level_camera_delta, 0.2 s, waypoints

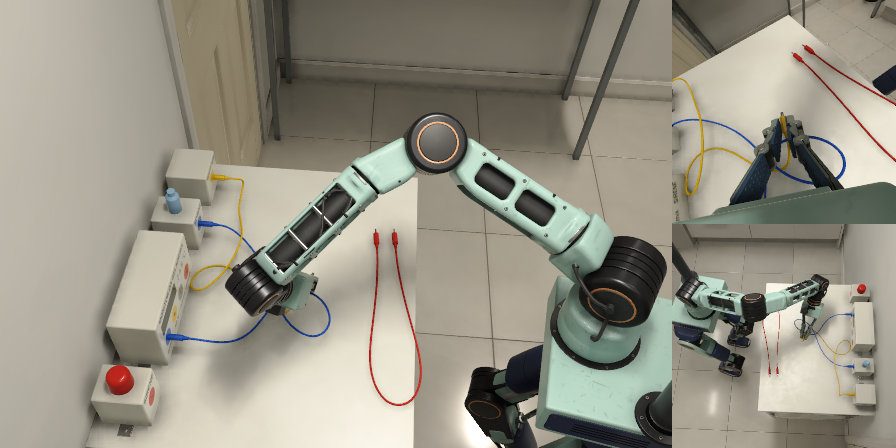R -49 1107 783, 25 77 59, 92 0 -39, 10. Base. Camera 1184, 1 77 64, 100 -1 0

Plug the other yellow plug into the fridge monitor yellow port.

R478500492500472500490 B500500500
